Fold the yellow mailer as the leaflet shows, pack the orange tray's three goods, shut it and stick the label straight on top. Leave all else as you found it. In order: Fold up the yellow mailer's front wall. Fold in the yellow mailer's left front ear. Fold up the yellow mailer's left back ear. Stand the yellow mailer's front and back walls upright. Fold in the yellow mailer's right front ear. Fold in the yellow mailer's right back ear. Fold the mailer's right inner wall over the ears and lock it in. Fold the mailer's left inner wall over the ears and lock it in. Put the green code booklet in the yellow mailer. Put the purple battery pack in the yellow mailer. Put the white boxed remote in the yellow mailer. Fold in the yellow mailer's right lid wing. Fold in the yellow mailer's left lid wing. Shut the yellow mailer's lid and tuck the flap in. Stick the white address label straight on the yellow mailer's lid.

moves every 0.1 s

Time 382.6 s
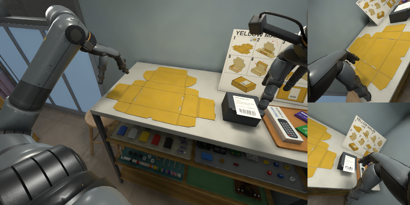C540 R573549319500600500564500577096t517487622i529606624m506607625r482607621e611524233 L461565372500600500436500423096t517513622i529394623m506393625r482393621e403578303 E541540

hold
R500498500 L500498500
R500494500e500494500 L500494500e500494500
R500489500e500488500 L500488500e500488500
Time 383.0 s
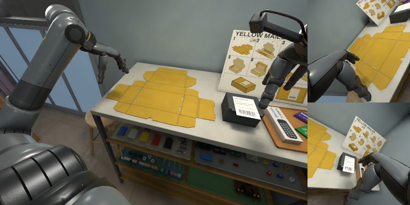C540 R573549319500600500564500577096t517487622i529606624m506607625r482607621e611525233 L461565372500600500436500423096t517513622i529394623m506393625r482393621e403578304 E541540

R500484499e500483500 L500483499e500483499
R500479499e500480500 L500479499e500480500
R500474500e499477500 L500475500e500477502
R500476500e499479500 L500476500e500478502
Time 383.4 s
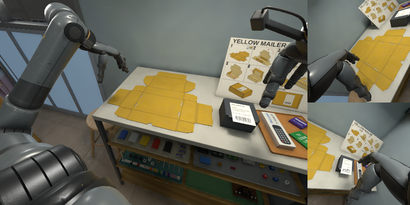C540 R573547319500600500564500577096t517487622i529606624m506607625r482607621e611524233 L461563373500600500436500423096t517513622i529394623m506393625r482393621e403578304 E541540

R500479500e500481500 L500479500e500480501
R500481500e500481500 L500481500e500481500
R500481500e500481500 L500481500e500482500
R500482500e500481500 L500482500e500482500
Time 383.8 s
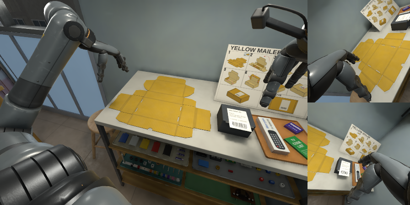C540 R573547319500600500564500577096t517487622i529606624m506607625r482607621e611524233 L461563373500600500436500423096t517513622i529394623m506393625r482393621e404577304 E541540

R500482500e500482500 L500482500e500482499
R500481499e500481500 L500481499e500481500
R500481499e500481500 L500481499e500481500
R500482500e500481500 L500482500e500482499
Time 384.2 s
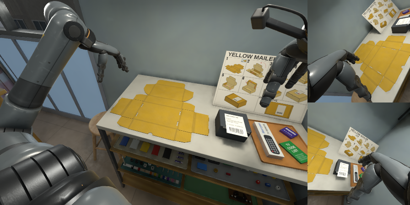C540 R573547319500600500564500577096t517487622i529606624m506607625r482607621e611524233 L461563372500600500436500423096t517513622i529394623m506393625r482393621e404578304 E541540

R500481500e500481500 L500481500e500481500
R500482500e500481500 L500481500e500481500
R500480500e500481500 L500481500e500481500
R500480500e500481500 L500481500e500481500
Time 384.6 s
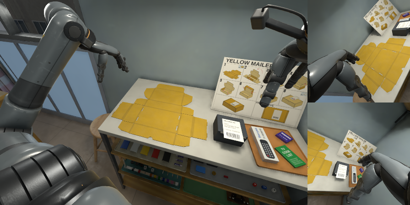C540 R573547319500600500564500577096t517487622i529606624m506607625r482607621e611524233 L461563373500600500436500423096t517513622i529394623m506393625r482393621e404578304 E541540

R500482500e500482500 L500482500e500482499
R500482499e501482500 L500482499e500482500
R500480500e500480500 L500480499e500480500
R500482500e500480500 L500481500e500480499
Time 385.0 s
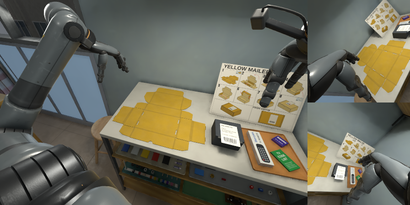C540 R573547319500600500564500577096t517487622i529606624m506607625r482607621e611524233 L461563372500600500436500423096t517513622i529394623m506393625r482393621e404578304 E541540

R500486500e502482499 L500486500e500483497
R500492499e501489499 L500492500e500490497
hold
hold
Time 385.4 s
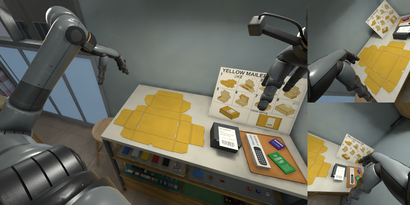C540 R573549319500600500564500577096t517487622i529606623m506607625r482607621e611524233 L461565373500600500436500423096t517513622i529394623m506393625r482393621e403578303 E541540

hold
hold
R500499500
B500500501
B502500508
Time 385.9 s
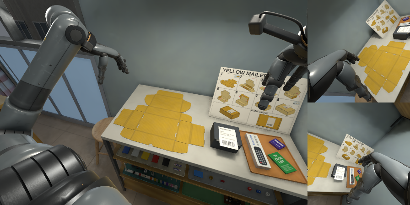C540 R573549319500600500564500577096t517487622i529606623m506607625r482607621e611524233 L461565373500600500436500423096t517513622i529394623m506393625r482393621e404578304 E541540

B506500521
B509500535
L499501502 B512501547
R498500502 L498501501 B514501556
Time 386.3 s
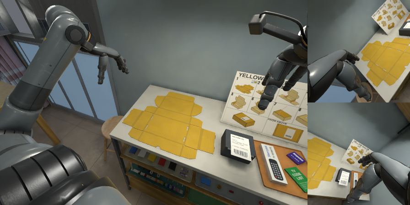C540 R572549319500600500564500577096t517487622i529606623m506607625r482607621e611524230 L461565373500600500436500423096t517513622i529394623m506393625r482393621e405578305 E541540

L498500500 B517501563
B518501568
R500500501 B519501572
B520501576
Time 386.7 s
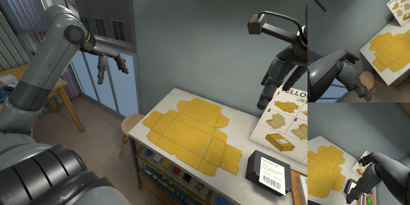C540 R572549319500600500564500577096t517487622i529606623m506607625r482607621e610524229 L461565372500600500436500423096t517513622i529394623m506393625r482393621e405578305 E541540

L499500500 B520502576
B519501572
B518501566
R500499498 B516501560
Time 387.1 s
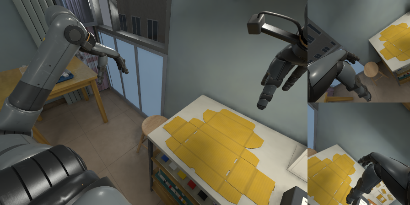C540 R572549319500600499564500577096t517487622i529606623m506607625r482607621e611524229 L461565372500600500436500423096t517513622i529394623m506393625r482393621e405578304 E541540

B513501552
L501499499 B511501540
B508501528
R501500498 B505500516
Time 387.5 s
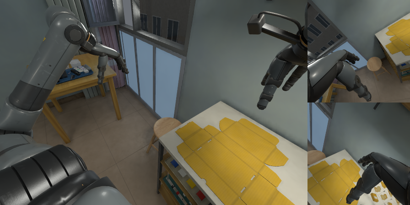C540 R572549319501600499564500577096t517487622i529606623m506607625r482607621e611524232 L461565372501600500436500423096t517513622i529394623m506393625r482393621e404578303 E541540

L502499499
R502499498
hold
hold
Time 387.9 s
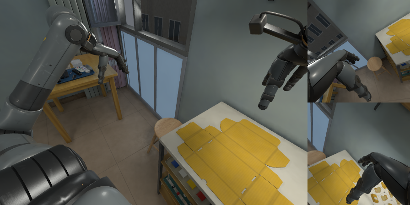C540 R573549319500600500564500577096t517487622i529606623m506607625r482607621e611524233 L461565373500600500436500423096t517513622i529394623m506393625r482393621e403578304 E541540

hold
hold
E487502
E462507
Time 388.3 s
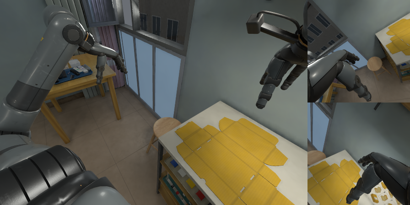C540 R570549321500600500562500578096t517487622i529606623m506607625r482607621e611524236 L457565371500600500438500422096t517513622i529394623m506393625r482393621e401578301 E539540

E428513
E397518
E374522
E363524
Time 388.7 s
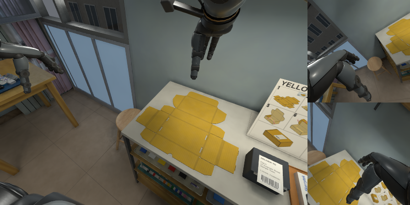C544 R524547342501600500522500597096t517487622i529606623m506607625r482607621e598522283 L401563339500600500478500403096t517513622i529394623m506393625r482393621e381576251 E514545

E366524
E384521
E414515
E450509
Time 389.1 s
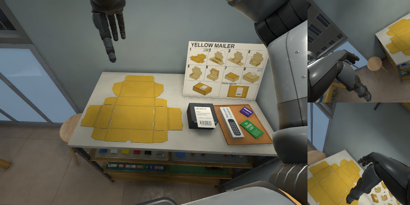C549 R470546340501600500474500597096t517487622i529606623m506607625r482607621e562521322 L362562280500600500525500403096t517513622i529394623m506393625r482393621e385574193 E486550

hold
hold
hold
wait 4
Lm500508500r500502501
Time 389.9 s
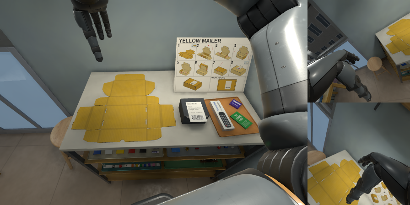C550 R465546338501600500470500595096t517487622i529606623m506607625r482607621e558520325 L360561273500600500530500405096t517513622i529394623m506393625r482393621e387574187 E483550

Lm500530495r502525501
Li500501500m500553475r505554485
Lm500552455r505559459
Lm500531457r502539447
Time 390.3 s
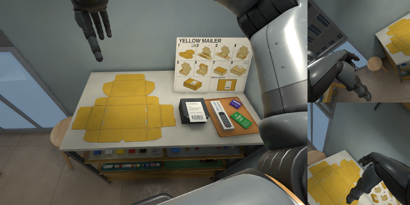C550 R465546338501600500470500595096t517487622i529606623m506607625r482607621e558520325 L360561273500600500530500405076t517513622i529395624m506446601r486446606e387574187 E483550

hold
hold
Lr500500495
hold
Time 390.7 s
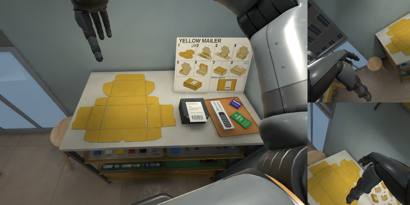C550 R465546338501600500470500595096t517487622i529606623m506607625r482607621e558520325 L360561273500600500530500405071t517513622i529395623m506456575r487459567e387574187 E483550

Rm500492500r500498500 Lr500500499
Rm500470495r502475501
Rm500447475r505446485
Ri500499500m500448454r504441460
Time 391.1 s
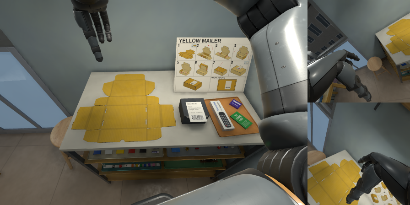C550 R465546338501600500470500595081t517487622i529606624m506563610r486566615e558520325 L360561273500600500530500405071t517513622i529395623m506456575r487459567e387574187 E483550

Rm500469457r502461446
Rm500490475r501485465
hold
Rm500499498r500500495
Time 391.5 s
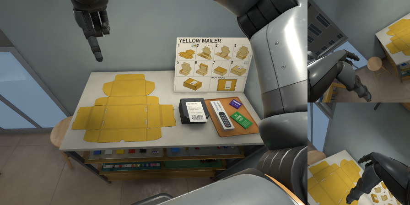C550 R465546338501600500470500595071t517487622i529605624m506544576r487539571e558520325 L360561273500600500530500405071t517513622i529395623m506456575r487459567e387574187 E483550

hold
R499501499499500501500
R497504496497500504500
R494507492494500507500
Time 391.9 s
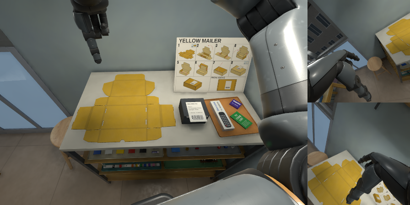C550 R464547337497600497470502595071t517487622i529605624m506543575r487540567e558521325 L360561273500600500530500405071t517513622i529395623m506456575r487459567e387574187 E483550

R491509489490501510500e505510503
R487511484487501514500e507512503
R485512479483502517500e510518504
R484510475478504520500e511522504
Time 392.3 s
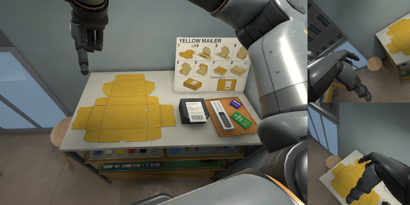C550 R457552328475593475470517594071t517487622i529605624m506543575r487540567e561527327 L360561273500600500530500405071t517513622i529395623m506456575r487459567e387574187 E483550

R484506471473506522500e514524503
R485501468468507524500e516527502
R485493466463508525500e516532502
R484481466460506525500e511532501
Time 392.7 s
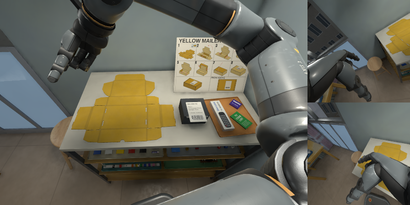C550 R449549312442556441468551580071t517487622i529605624m506543575r487540567e567539328 L360561273500600500530500405071t517513622i529395623m506456575r487459567e387574187 E483550

R482467467458502527500e507534501
R482453475455500529500e502536500
R487441491452501530500e498537499
R495437512449504530500e497540497
